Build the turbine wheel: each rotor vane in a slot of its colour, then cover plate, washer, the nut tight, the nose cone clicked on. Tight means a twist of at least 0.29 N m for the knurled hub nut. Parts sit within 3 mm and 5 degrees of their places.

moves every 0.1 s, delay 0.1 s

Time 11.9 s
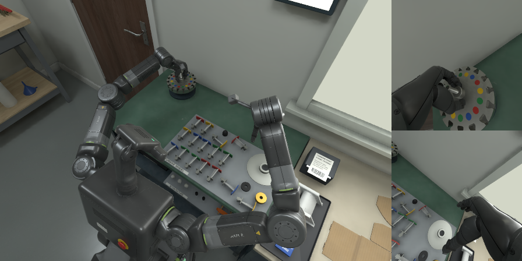C554 R555660368500600500552500585096t515488623i521606624m504606625r487607622l472604602e558660287 L477713495500600500442500418031t515479624i524435626m506431625r490460566l479461559e403681427

Lm500502500
Lt501486498i499509498m500506498r500499499l500500499
Lt502473492i498515495m500512495r500500497l500500498
Lt503465486i497520492m499517492r500500497l501500497
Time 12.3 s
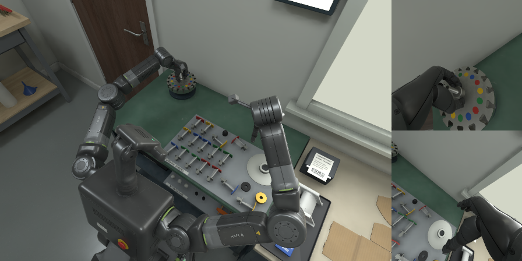C554 R555660368500600500552500585096t515488623i521606624m504606625r487607622l472604602e558660287 L477713495500600500442500418024t516473624i524435626m506434625r490460565l479461559e403681427

Lt503469488i497519493r500500497
Lt503469488i497521493m499518493r500500497l501499497
L498498499t503469487m500517493r500500497
L498497499r500500497l500500498
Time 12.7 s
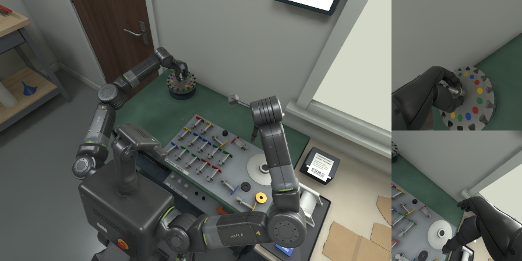C554 R555660368500600500552500585096t515488623i521606624m504606625r487607622l472604602e558660287 L477713495500600500442500418020t516472624i525437626m505435625r490460561l479461555e403681427

L498496499r500499497l500500498
L498494499
L498492499
L499490499i495520492r500499498l500499499
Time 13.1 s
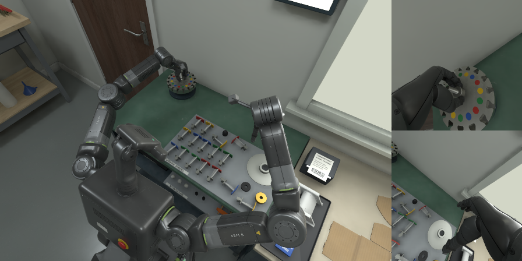C554 R555660368500600500552500585096t515488623i521606624m504606625r487607622l472604602e558660287 L477713495499600500442499418020t516472624i526437626m505435625r490459558l479460553e403681427

L499489499
L498488498
L498487498t502468486r499499499l500499499
L498487498
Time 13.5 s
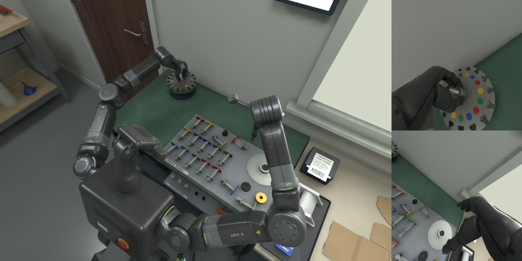C554 R555660368500600500552500585096t515488623i521606624m504606625r487607622l472604602e558660287 L477712495499600499442499418020t516472624i526437626m505436625r490458557l479459552e403681427

hold
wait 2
L498492499
L498496499t502476492i496515495m501512495r500499500
L498498499t500491498i499505499m500504499r500499500
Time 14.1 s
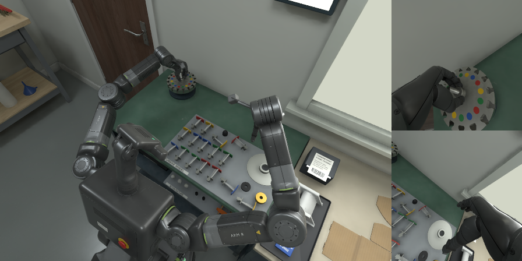C554 R555660368500600500552500585096t515488623i521606624m504606625r487607622l472604602e558659287 L477712495499600499442499418020t516472624i526437626m505436625r490458556l478459551e403681427

L498500499t500501500i500499500m500499500r500501500
L499501499t500501500r500501500
L499502499t500502499i500499499m500499499
Lt500502499i500499499m500498499
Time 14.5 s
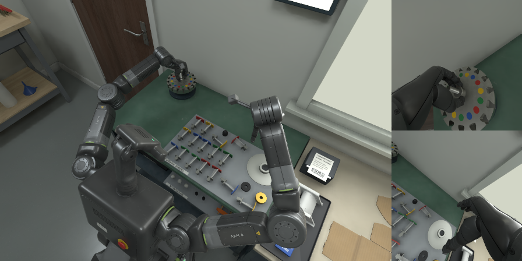C554 R555660368500600500552500585096t515488623i521606624m504606625r487607622l472604602e558660287 L477712495500600500442500418024t517473624i526435626m505433626r490458556l478459551e403681427

L499500499t499505500i499494500m500495500r500500501l500501501
L499496499t499509501i499487499m501489500r500502503l501502503
L499491499t499507501i498490500m501493500r500501506l501502505
L499484499i499496500m501497500
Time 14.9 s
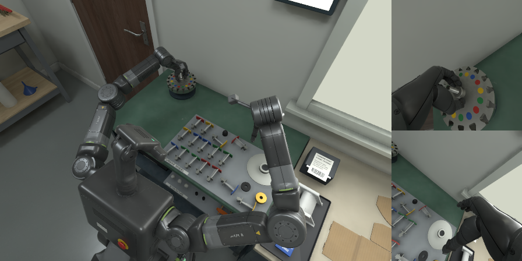C554 R555660368500600500552500585096t515488623i521606624m504606625r487607622l472604602e558660287 L477712495500600500442500418035t516478624i525428626m505428625r490459558l478460552e403681427

L498479499t499501500i499501500r500500503
L498476499r500500502l500500502
L499475499r500500502e513486493
L499477498501502501500r500500502l500500502
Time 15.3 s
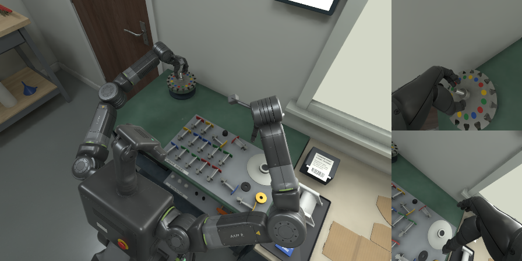C554 R555660368500600500552500585096t515488623i521606624m504606625r487607622l472604602e558660287 L477704495500600500442500418043t515482624i524425625m506425625r490460563l479461557e406678426

L498480496502505503500r500500502
L497487494505511507500r500500502l500500502
L496492491509518511500
L492495485512525516500
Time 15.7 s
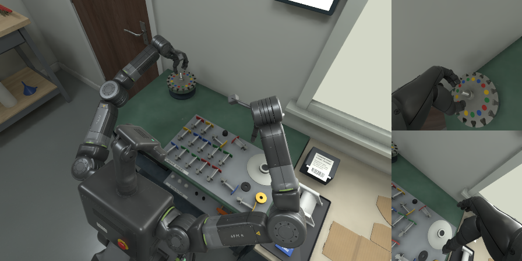C554 R555660368500600500552500585096t515488623i521606624m504606625r487607622l472604602e558660287 L476697494495600503436499424042t515482624i524425625m506425625r490460565l478461559e409673423

L488497480514530519500
L486499476515533521500e473496503
L485502475515533521500e473497502
L484505474514533521500e472499501
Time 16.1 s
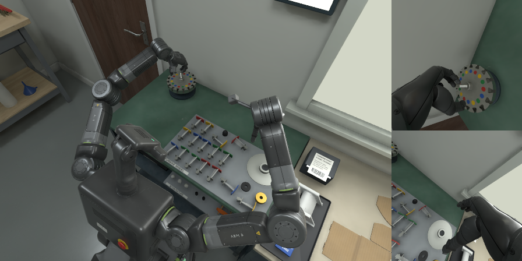C554 R555660368500600500552500585096t515488623i521606624m504606625r487607622l472604602e558660287 L472696488475592530411490456042t515482624i524425625m506425625r490460566l478461560e399672424

L483508474514533521500e471503501
L482511473515534521500e471504501
L483515475515534521500e471506500
L485515479515533521500e477504499
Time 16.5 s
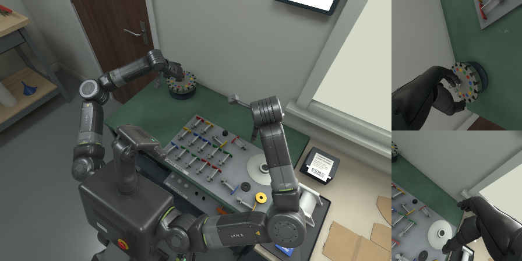C554 R555660368500600500552500585096t515488623i521606624m504606625r487607622l472604602e558660287 L465699478472573562406466497042t515482624i524425625m506425625r490460566l478461560e386672425

L486517484515533522500e479506499
L489518487514533522500e483506499
L490518489514533521500
L490520491515533521500
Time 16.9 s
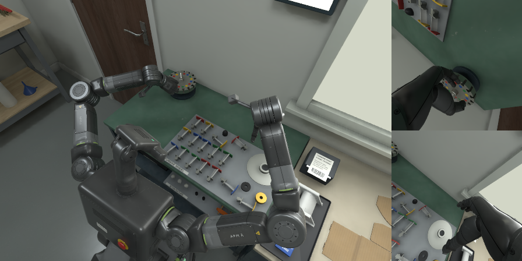C554 R555660368500600500552500585096t515488623i521606624m504606625r487607622l472604602e558660287 L460705472489549586429436528042t515482624i524425625m506425625r490460566l478461560e376674424

L491520493515533521500
L493519496515534522500
L495515499515533521500
L497512502514531520500e489504498
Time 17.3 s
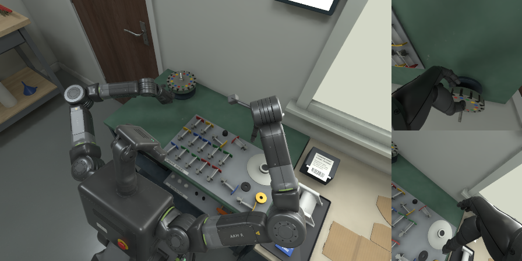C554 R555660368500600500552500585096t515488623i521606624m504606625r487607622l472604602e558660287 L458713469522531593470412536042t515482624i524425625m506425625r490460566l478461560e368679423

L498511504513529519500e492502498
L500509505510523514500e495502499
L501506505507515509500
L501502503504508505500
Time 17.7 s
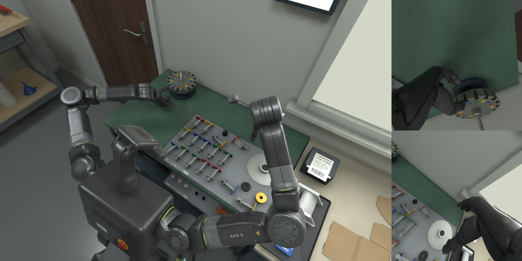C554 R555660368500600500552500585096t515488623i521606624m504606625r487607622l472604602e558660287 L459718470551524582508403523042t515482624i524425625m506425625r490460566l478461560e364680422

L501501501
hold
L500499500
hold
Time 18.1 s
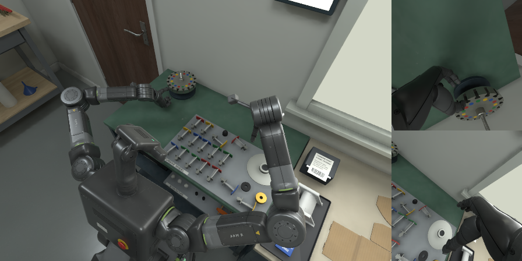C554 R555660368500600500552500585096t515488623i521606624m504606625r487607622l472604602e558660287 L460719471556524579514403519042t515482624i524425625m506425625r490460566l478461560e364681422

hold
L501498502
L504498506t500495500i500502500m500502500r500500499l501500499
L508499510t500499500i500501500m500501500r500501500l501500500
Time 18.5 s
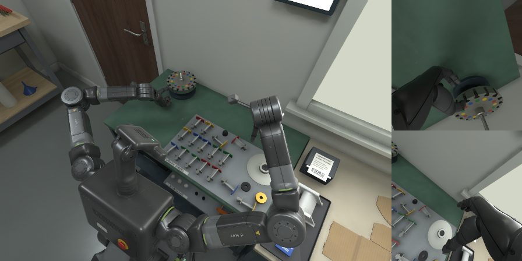C554 R554660368500600500552500585096t515488623i521606624m504606625r487607622l472604602e558660287 L460719472556524579514403519042t515482624i524425625m506425625r490460566l478461560e364681422

L510499514
L511499515i500499500r500500501
L511499515
L509499511500500500500
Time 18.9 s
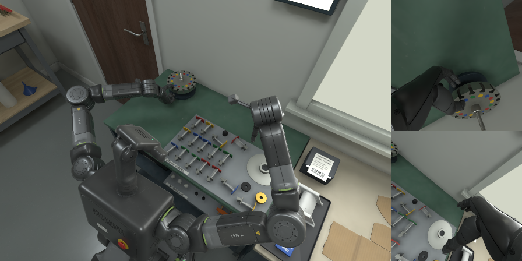C554 R555660368500600500552500585096t515488623i521606624m504606625r487607622l472604602e558660287 L465719478556524579514403520040t515481624i524426625m506426625r490460566l479461560e369681424

L505498507t500498500i500503500m500503500
L502498503t500492500i500509500m500508500
L500499501501500501500t500488500i500512500m500512500
Lt500489500i500512500m500512500
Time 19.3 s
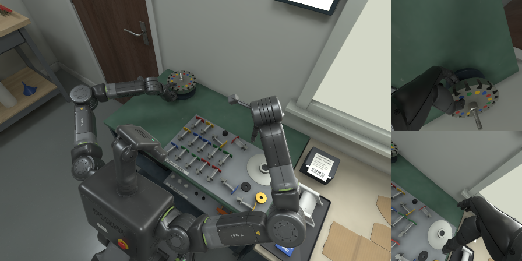C554 R555660368500600500552500585096t515488623i521606624m504606625r487607622l472604602e558660287 L467719481556524579514403520030t515477624i524431625m506431625r490460566l479461560e373681425

L500498500500500499500t500490500i499500500m500499500
Lt501489497i498506498m500505497r500500498l500500499
L500498500t503476491i498513495m500513493r500500497l500500497
Lt504468485i497521492m499520490r500500497
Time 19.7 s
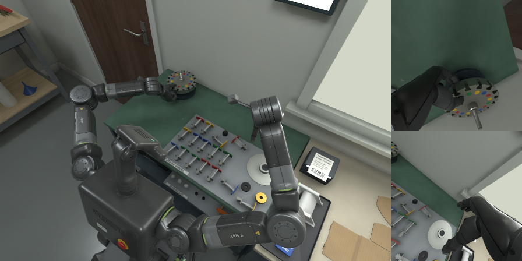C554 R554660368500600500552500585096t515488623i521606624m504606625r487607622l472604602e558660287 L467719481556524579514403520024t515471625i524433626m506432626r490460565l479461559e373681425

Lm499519492r500500497l501500497
Lt504467486i497521493m499520492r500500497l501499497
Lr500500497
Lr500500497l500500498
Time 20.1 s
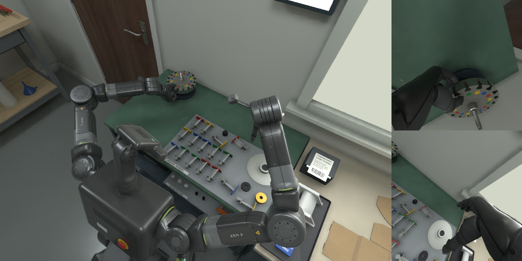C554 R555660368500600500552500585096t515488623i521606624m504606625r487607622l472604602e558660287 L467719482556524579514403519022t514471624i523434625m506434625r490460561l479460555e373681425

Lt505466485i498520493r500499497l500500498
hold
hold
Lt504466485r500499498l500499498
L500497500
hold
Lr499499499l500499499
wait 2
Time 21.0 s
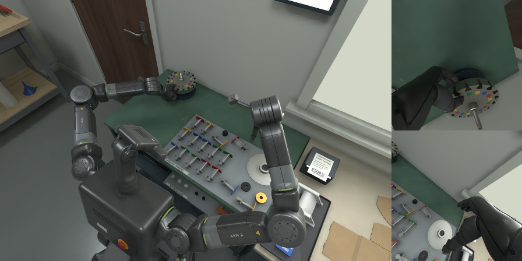C554 R555660368500600500552500585096t515488623i521606624m504606625r487607622l472604602e558660287 L467719481556524579514403520021t515471624i525434626m506434626r490458556l478458551e373681425

L500495499
L500492499
L500489499
L499486498
L498484497t504470487i495523492m499522490r500499500
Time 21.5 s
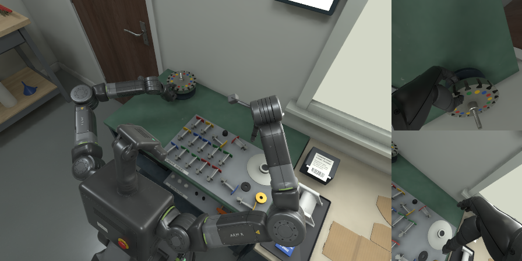C554 R555660368500600500552500585096t515488623i521606624m504606625r487607622l472604602e558660287 L467719481556525579514403521021t515468623i525432626m507432626r490458556l478458551e373681425

L497484496t503470486i496524492m499523490
L495485493
L493486490t503475488i496527491
L490487487e494494497
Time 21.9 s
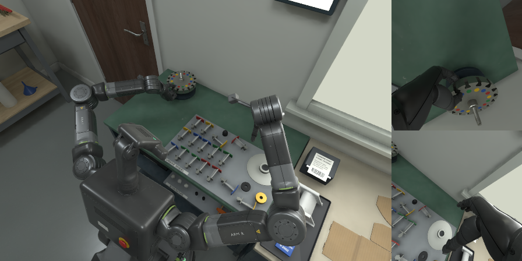C554 R555660369500600500553500585096t515488623i521606624m504606625r487607622l472604602e558660287 L467717481556525579514403520020t516462622i526426627m508426628r490457556l478458551e372680425

L488488483
L487488480
L487489480
L489489482
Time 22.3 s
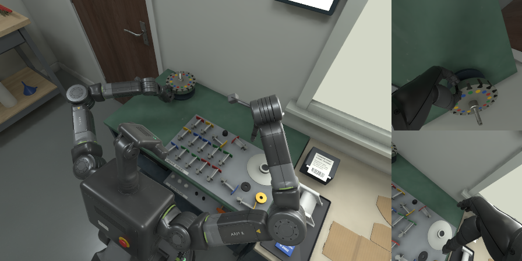C554 R555660369500600500552500585096t515488623i521606624m504606625r487607622l472604602e558660287 L464717478556524579513403520017t517457620i524425627m509425629r490457556l478458551e368679424

L490488482
L491488483
L492488485
L493488487
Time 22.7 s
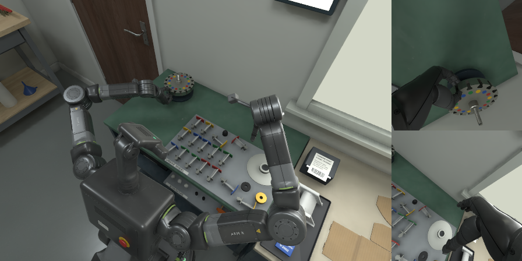C554 R555660369500600500552500585096t515488623i521606624m504606625r487607622l472604602e558660287 L462717474556524579513403520017t516457620i524425627m509425629r490457556l478458551e365680423

L495489490
hold
hold
L496488492
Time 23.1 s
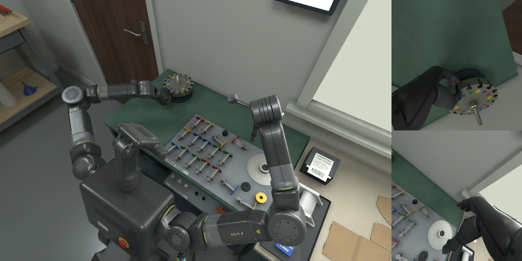C554 R554660369500600500552500585096t515488623i521606624m504606625r487607622l472604602e558660287 L461717473556524579513403520017t516457620i524425627m509425629r490457556l478458551e364680422

L494488490
L492488486
L491488484
L492488484
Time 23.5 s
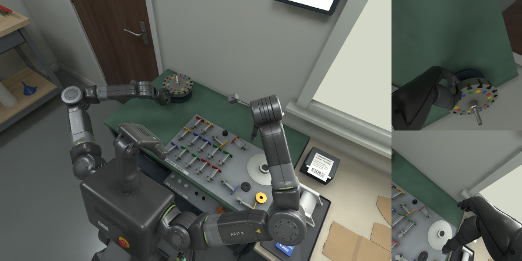C554 R555660369500600500552500585096t515488623i521606624m504606625r487607622l472604602e558660287 L460717472556524579513403520017t516457620i524425627m509425629r490457556l478458551e363680422

L492488486500500501500
hold
hold
hold
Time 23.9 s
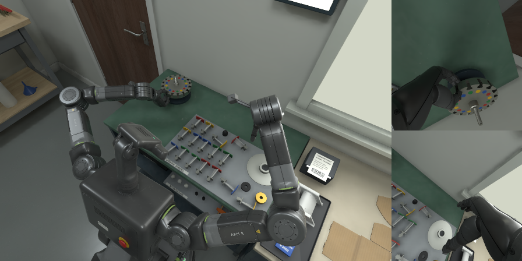C554 R554660369500600500552500585096t515488623i521606624m504606625r487607622l472604602e558660287 L458717470556524579514403520017t516457620i524425627m509425629r490457556l478458551e362680421

hold
L498492493
L498496494t502486493i498523494m497522492
L499499496t500495498i500508499m499508498
L500502497t500501500i500499500m500499500
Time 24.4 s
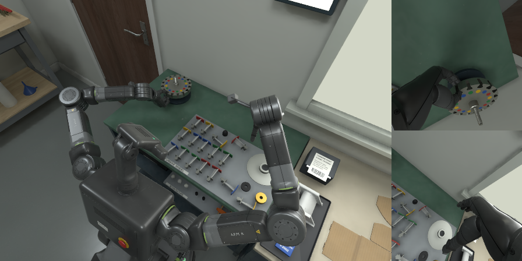C554 R554660368500600500552500585096t515488623i521606624m504606625r487607622l472604602e558660287 L458717470556523579513403519017t516457620i524425627m508425629r490457556l478458551e362681421

L501503498i500498500m501498500
L501504499t500502500i499498500m500498500
L500506499t499502500i499498500m500498500
Lt498508501i499496499m500497499r500501501l500501501
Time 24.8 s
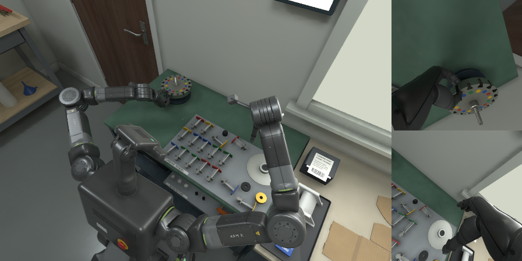C554 R554660368500600500552500585096t515488623i521606624m504606625r487607622l472604602e558660287 L458717470556523580513403519021t517459620i524423627m509423629r490457556l478458551e363681422

Lt497518503m499498498r500500503
Lt497522503i500502498m498501497r500501504l500501504
L499501498t498522503i501504499m498503498r500502507
L497499496t500507501i501504499m499503498l501501506
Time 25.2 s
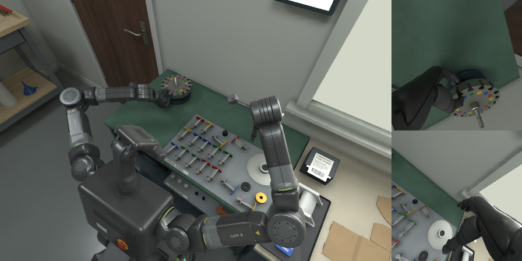C554 R555660368500600500552500585096t515488623i521606624m504606625r487607622l472604602e558660288 L459719470556524579514403519040t515476623i523420626m508421627r490458559l478459552e363681422

L495498494t501499500r500501505
L494498492i500502500m500501499r500500502l501501504
L491498489t500497500m500501500r500500502e492498497
L489497486r500500501e489497494
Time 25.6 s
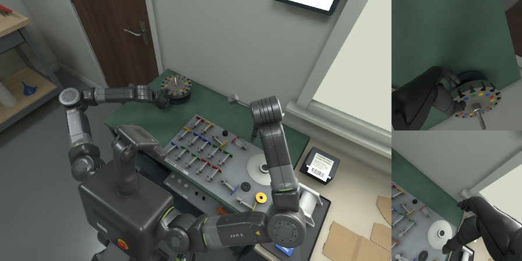C554 R555660368500600500552500585096t515488623i521606624m504606625r487607622l472604602e558660287 L457719468556524579514403520043t515482624i524424625m507424625r490460565l479461558e362682422

L490496486
L492497488
L496497493
hold
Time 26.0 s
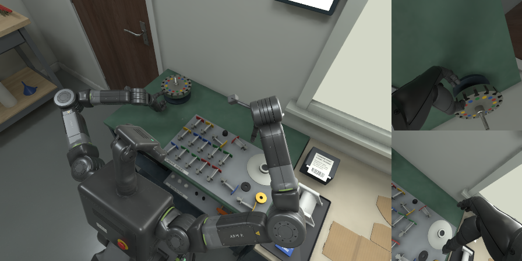C554 R555660368500600500552500585096t515488623i521606624m504606625r487607622l472604602e558660287 L454718463556524579514403520041t515481624i524425625m507425625r490460566l479461559e358681420

hold
hold
L499492499t500495500i500506500m500506500
L499485499t500489500i500511500m500511500
L500478499t500489500i500512500m500512500
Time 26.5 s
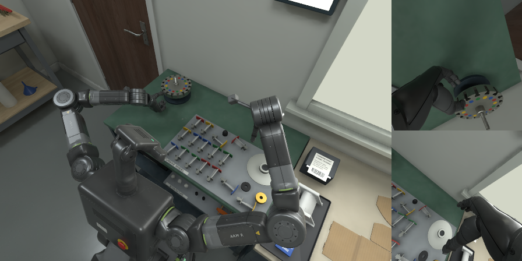C554 R555660368500600500552500585096t515488623i521606624m504606625r487607622l472604602e558660287 L453717462556524579514403520038t515480624i524427625m507426625r490460566l479461559e357681419

L500476497499499500500t500496499i500502499m500502499
L501481490497496501500t501485496i499508498m499507497r500500498l500500498
L504488480493491503500t500498500i500502500m500502500r500500499l500500501
L509491464487483504500t501494498i499504499m500504499l500500499
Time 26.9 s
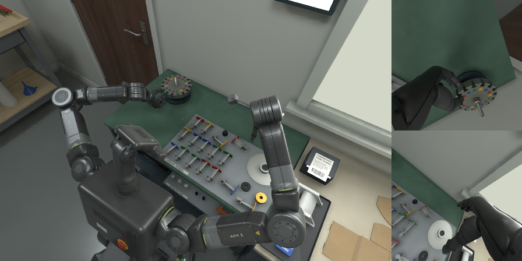C554 R554660368500600500552500585096t515488623i521606624m504606625r487607622l472604602e558660287 L453709461554526580514404522017t515468623i524437625m506436624r490460566l479461559e358678419

L512494450481477505500t502486495i499509497m500509497r500499498l500499498e544469503
L514495441476473504500t500502501i500500501m500500501r500500501l500500501e548470501
L514495437474470502500t500497500i500502500m500502500r500500499l501500500e546474498
L514495435473468499500t498511504i501494502m500494503r500500502l500500502
